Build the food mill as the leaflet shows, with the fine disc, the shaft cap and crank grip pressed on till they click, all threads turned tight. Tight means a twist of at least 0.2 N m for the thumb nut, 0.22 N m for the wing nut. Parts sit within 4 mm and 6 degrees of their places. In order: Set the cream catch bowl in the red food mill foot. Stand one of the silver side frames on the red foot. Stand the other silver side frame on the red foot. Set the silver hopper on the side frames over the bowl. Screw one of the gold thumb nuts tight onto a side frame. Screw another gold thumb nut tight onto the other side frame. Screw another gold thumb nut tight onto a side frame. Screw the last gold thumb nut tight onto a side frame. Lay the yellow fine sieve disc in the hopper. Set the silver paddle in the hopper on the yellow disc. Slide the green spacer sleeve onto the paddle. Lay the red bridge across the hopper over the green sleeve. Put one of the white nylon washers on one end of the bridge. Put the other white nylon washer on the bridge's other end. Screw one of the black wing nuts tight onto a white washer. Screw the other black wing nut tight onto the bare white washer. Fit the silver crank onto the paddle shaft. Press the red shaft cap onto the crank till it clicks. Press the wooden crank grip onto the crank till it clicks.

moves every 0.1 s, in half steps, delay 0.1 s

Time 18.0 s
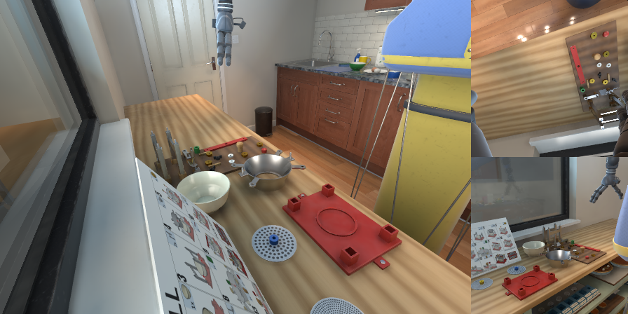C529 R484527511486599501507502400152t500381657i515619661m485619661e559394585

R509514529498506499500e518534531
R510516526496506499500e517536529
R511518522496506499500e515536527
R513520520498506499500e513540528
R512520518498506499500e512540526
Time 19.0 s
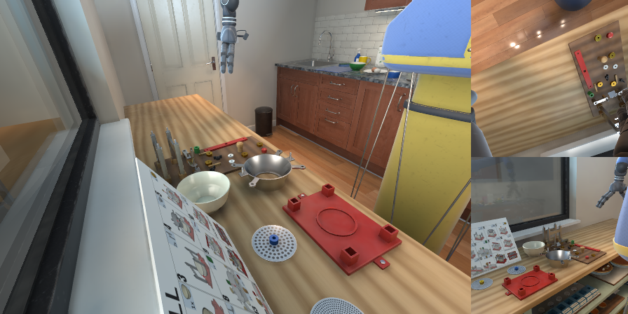C529 R489538522490599494497493400152t500381657i515619661m485619661e567412600

R513524501495502497500e506544517
R512526499495502497500e501546512
R514526497497502497500e501542512
R513528493497500497500e498542511
R512528491495500497500e500542510
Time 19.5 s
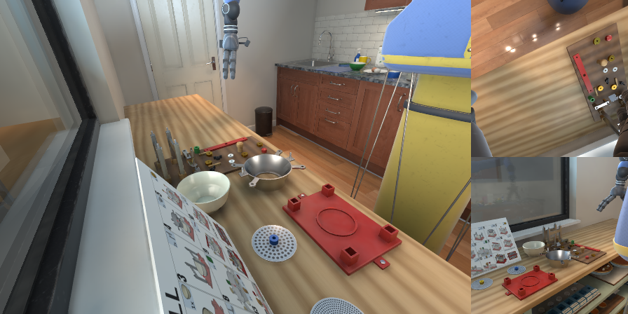C529 R491546523493599490495489401152t500381657i515619661m485619661e569423604

R512526489495500497500e497540507
R511524485497500497500e496538507
R510524483497498497500e490540502
R510524481495498497500e492542502
R510524481495498497500e492536500
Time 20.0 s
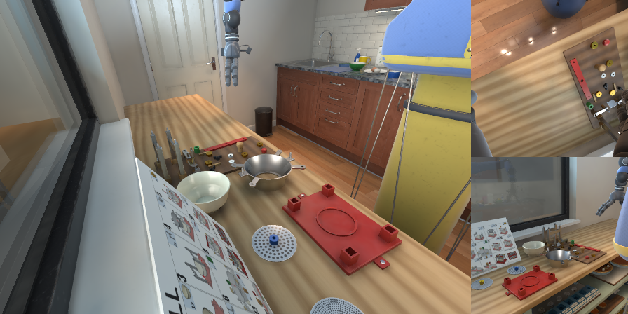C529 R494554519496599486496485401152t500381657i515619661m485619661e568433605

R509524479497498497500e487534497
R509524477497496497500e487534497
R509522475497496497500e487534497
R508520473498496499500e486532495
R506518474498496499500e484530492
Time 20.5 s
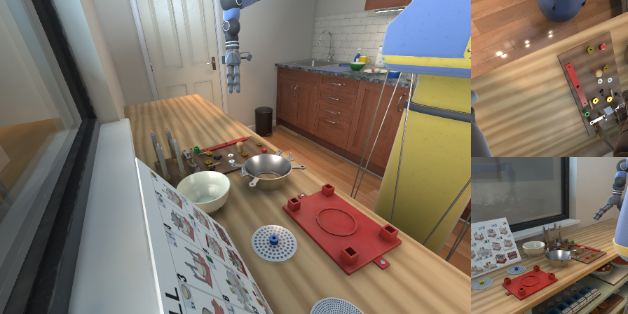C529 R495561514500598482498482402152t500381657i515619661m485619661e565443605

R508518473497496497500e484530494
R506516472498496499500e484524494
R506516472498494499500e481524490
R503514470498494499500e479526489
R503512470498494499500
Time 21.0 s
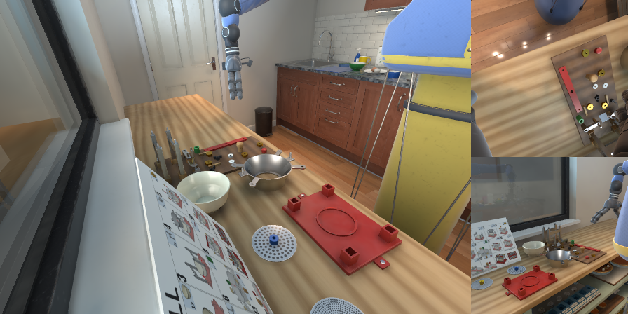C529 R496566507503598480502480402152t500381657i515619661m485619661e561450603

R504510472500494498500
R504510472500494498500
R502510473500494500500
R502508473500494500500
R502506473500494500500
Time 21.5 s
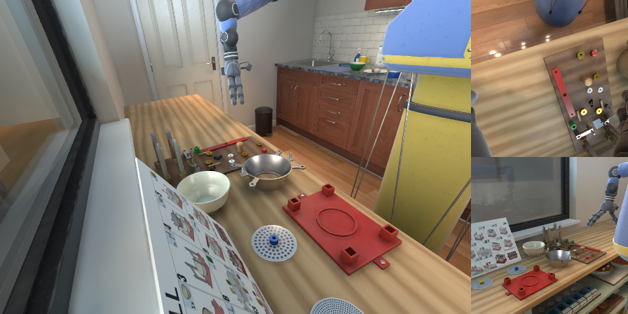C529 R496570500505598480506479402152t500381657i515619661m485619661e555454599

R500504475500494500500
R500504475500492500500
R500502475502492500500e475510483
R498502476502494500500
R496500476502494500500
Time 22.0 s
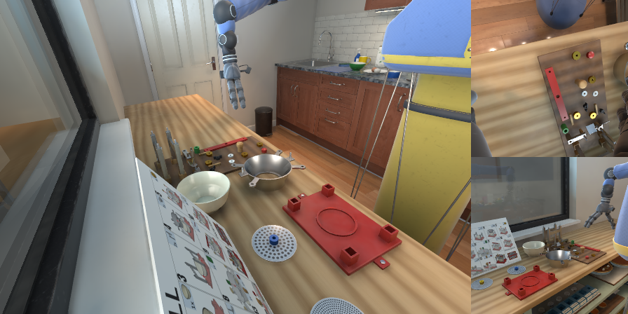C529 R495571494507598481513480403152t500381657i515619661m485619661e549458595

R499500480502494501500
R498498482502494501500
R497498480502494501500e480500486
R496496482502494501500
R494494483502494501500
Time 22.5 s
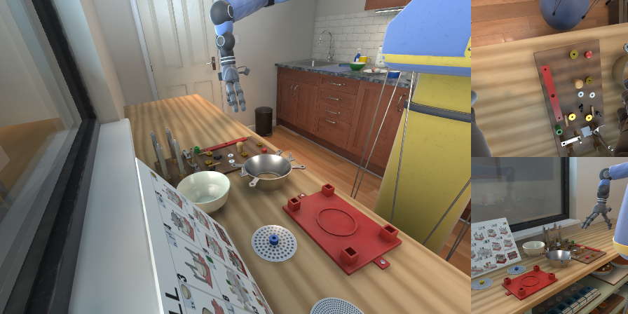C529 R494572489507598482517481403152t500381657i515619661m485619661e544460590

R496494482502494501500
R497494486502494501500
R495494487502494501500
R493494489504494501500e480486484
R493492489505494503500
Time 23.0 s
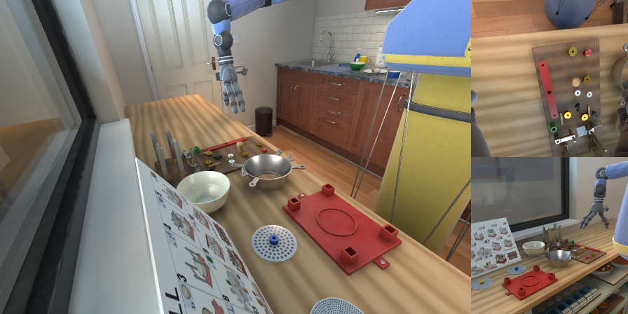C529 R492572485507599485523484404152t500381657i515619661m485619661e540461586

R491490490505494503500
R494490491505494503500
R495492495504496501500
R494490493503496503500
R492488494503496503500
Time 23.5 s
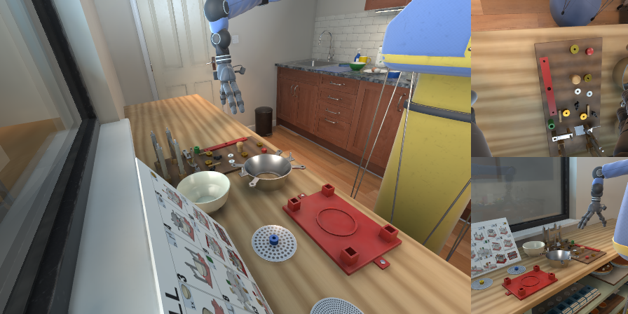C529 R489571483506599489528487405152t500381657i515619661m485619661e536459583

R493488496505496503500
R493488497504496501500
R493490497504496501500e485472489
R493490497503496503500
R491486498505496503500
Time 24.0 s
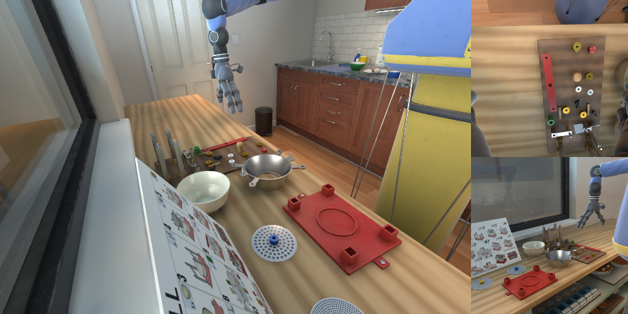C529 R487569483505600492531490405152t500381657i515619661m485619661e533458580

R492484500505496503500
R496488499
R494488501503498503500
R494488501505498503500
R496490501
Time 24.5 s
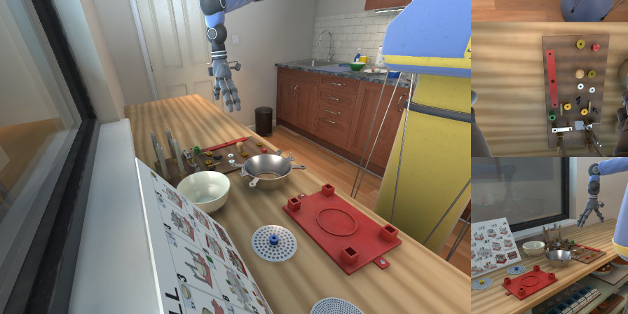C529 R484566483503600495534494406152t500381657i515619661m485619661e531455578

R496490499502498501500
R496490501502498501500
R496490501502498501500
R497490503502498501500
R497490503503498503500
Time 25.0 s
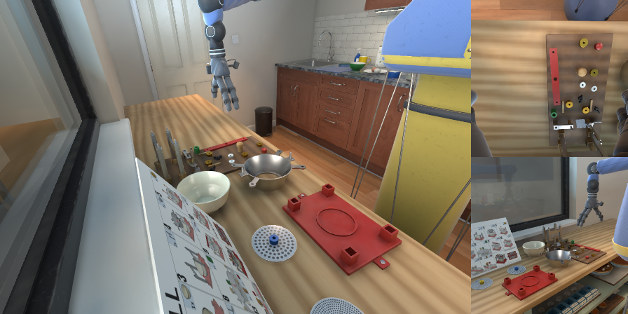C529 R482565483502600497536497407152t500381657i515619661m485619661e530455576

R496492501
R498492500502498501500e483392471
R498492500
R497488503
R496488511504500501500
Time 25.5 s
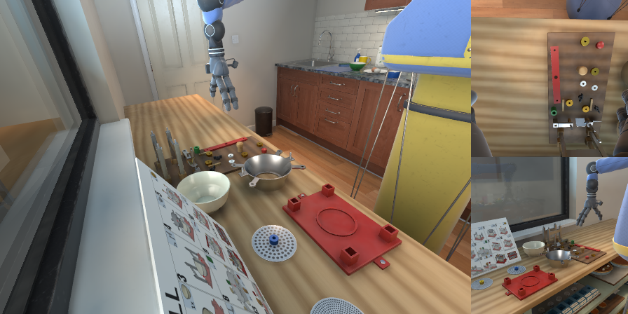C529 R481564482501600498537498407152t500381657i515619661m485619661e528450574

R497486513
R496488511
R499492504502500501500
hold
hold
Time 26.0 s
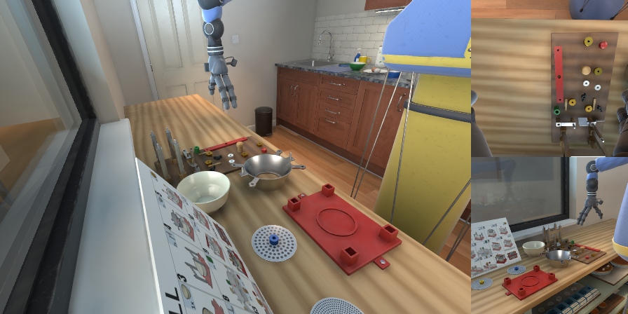C529 R480563484500600500537500407152t500381657i515619661m485619661e527440572

hold
R504496499
hold
hold
R506494501
R508492500
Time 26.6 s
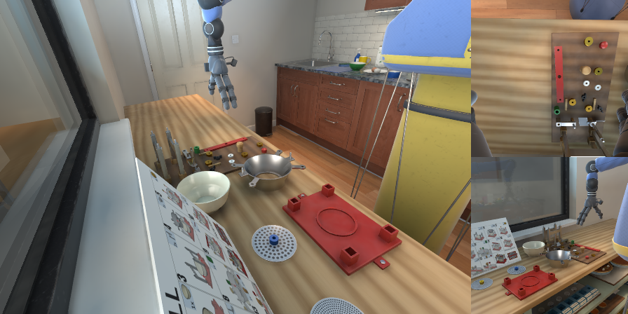C529 R480563484500600500537500407152t500381657i515619661m485619661e527440572

hold
hold
hold
R502486481t500505505i500494503m500494503
R500476459t500512511i500487508m500487508e478478468
R497472425500496500500t500512510e462464443
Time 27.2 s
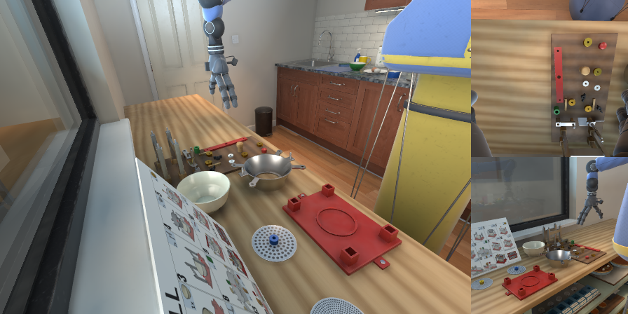C529 R481562483500600500537500407152t500382658i515617661m485617661e527439572

R494476399500494500500t500507505i500492505m500492505
R492480379500490500500t500505503i500499500m500499500
R492488372500488500500t500501501i500498501m500498501
R494494370498486500500e444476384
R493498368498484500500e449478381
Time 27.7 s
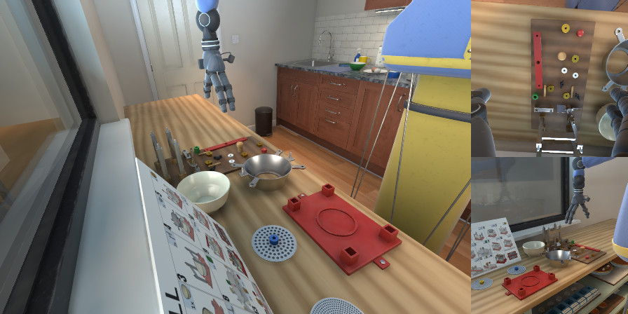C529 R478557457500600501543500410152t500394668i515606668m485606668e513431549

R492502370498484500500e455486381
R494508370498486500500e459498380
R494510370498486500500e464506381
R492516372499486502500e469512380
R493524374499486502500e475516376
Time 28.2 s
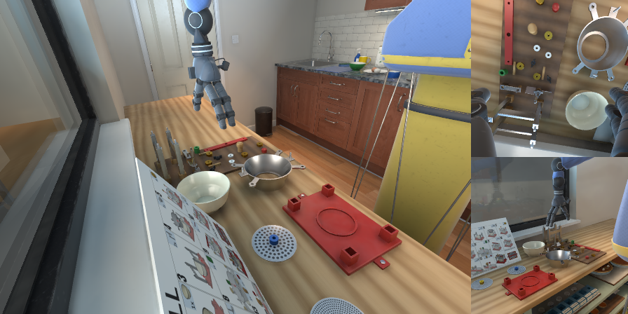C529 R475558423501600500555500416152t500394668i515605669m485605669e501427516

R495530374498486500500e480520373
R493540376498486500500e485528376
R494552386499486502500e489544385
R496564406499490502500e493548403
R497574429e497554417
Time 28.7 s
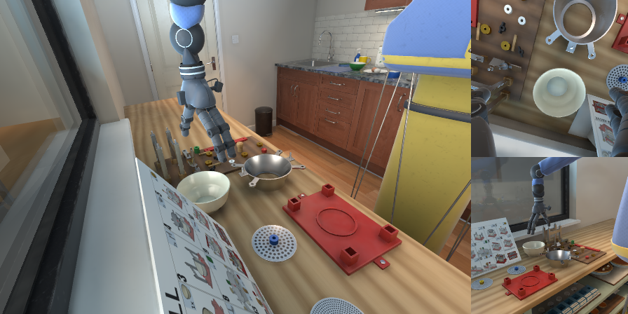C529 R472568391501600501565500424152t500394668i515605669m485605669e497432483

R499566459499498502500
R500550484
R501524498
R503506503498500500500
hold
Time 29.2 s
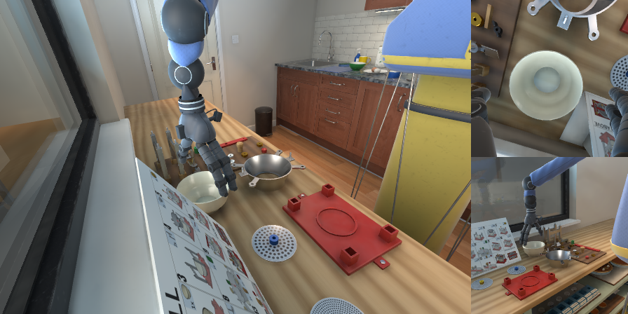C529 R471583380500600500567500426152t500394668i515605669m485605669e496442470

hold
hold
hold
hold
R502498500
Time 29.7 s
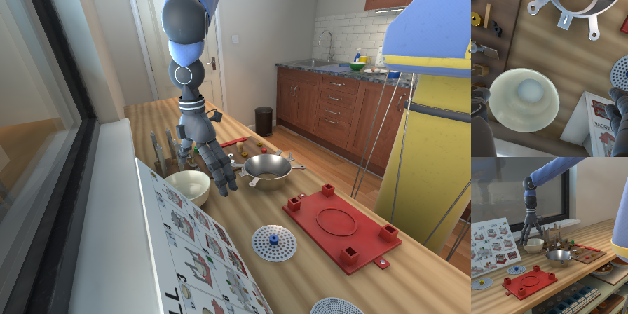C529 R471583380500600500567500426152t500394668i515605669m485605669e496442470

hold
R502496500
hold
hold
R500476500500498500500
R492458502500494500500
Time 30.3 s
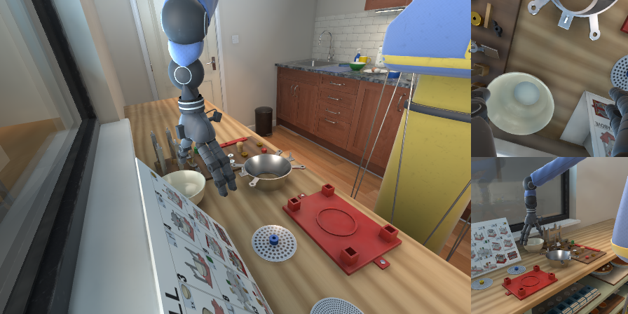C529 R471583380500600500567500426152t500394668i515605669m485605669e496442470

R473454506500490500500
R454470513500486500500
R433498514500482502500e499516494
R424520516500480502500e497538488
R437530513500486500500e497542488
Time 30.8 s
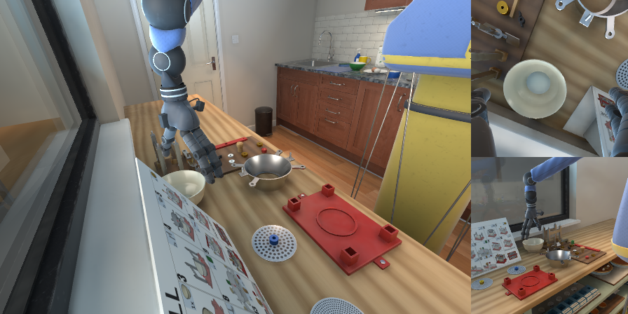C529 R459577383500600500576500434152t500394668i515605669m485605669e496438472

R459526510500492500500
R482510504
R498500500
hold
hold
